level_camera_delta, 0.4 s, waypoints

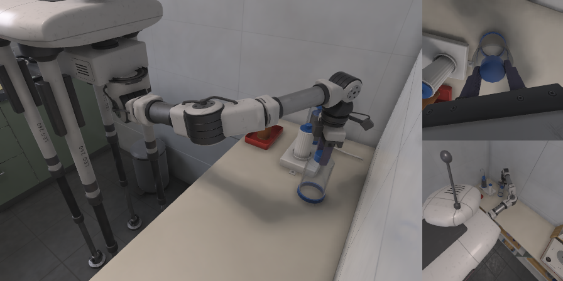R 334 494 617, 0 100 0, -14 0 -99, 43. Base. Camera 658, 0 58 82, 100 0 0

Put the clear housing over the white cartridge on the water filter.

R503350525500498500491 B500500500
